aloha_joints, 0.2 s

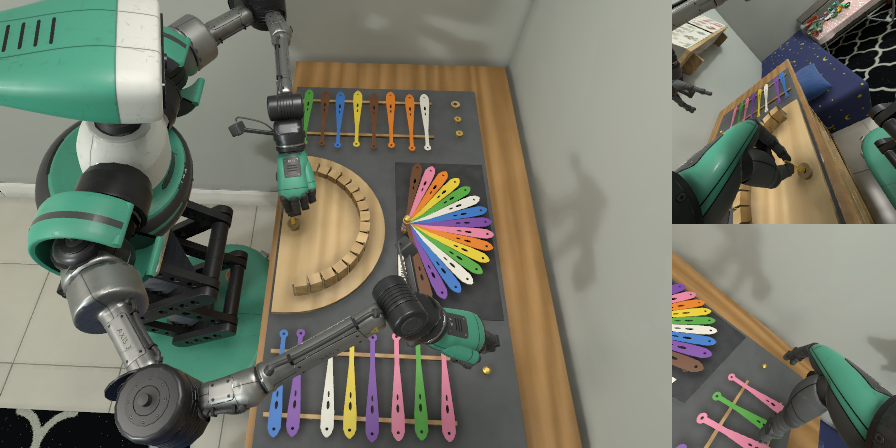R joints 110 58 -86 86 77 -68 28, 647 -311 984, -1 0 -100, 100 3 -1, 96, tips 15 -12 123, 23 106 124, 6 106 125, -10 40 66, -21 39 60. L joints 104 53 -93 135 89 -49 2, 351 4 893, 1 -5 -100, -17 98 -5, 0, tips 15 -39 125, 16 -55 126, 6 -44 71, -10 -40 63, -21 -40 57. Torso joints 177. Base. Camera 476 -571 1768, -3 52 -85, 100 4 -1
[1.816, 0.933, -1.618, 2.357, 1.545, -0.850, 0.033, 0.00, 0.015, -0.039, 0.125, 0.016, -0.055, 0.126, 0.006, -0.044, 0.071, -0.010, -0.040, 0.063, -0.021, -0.040, 0.057, 1.928, 1.017, -1.507, 1.498, 1.343, -1.192, 0.489, 1.00, 0.015, -0.012, 0.123, 0.023, 0.106, 0.124, 0.006, 0.106, 0.125, -0.010, 0.040, 0.066, -0.021, 0.039, 0.060, 0.177, 0.000, 0.000, 0.000]

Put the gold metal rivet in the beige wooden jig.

[1.806, 0.932, -1.626, 2.356, 1.529, -0.842, 0.034, 0.00, 0.016, -0.045, 0.123, 0.017, -0.050, 0.124, 0.006, -0.044, 0.072, -0.010, -0.040, 0.063, -0.021, -0.039, 0.057, 1.928, 1.017, -1.507, 1.498, 1.343, -1.192, 0.489, 1.00, 0.015, -0.012, 0.123, 0.023, 0.106, 0.124, 0.006, 0.106, 0.125, -0.010, 0.040, 0.066, -0.021, 0.039, 0.060, 0.177, 0.000, 0.000, 0.000]
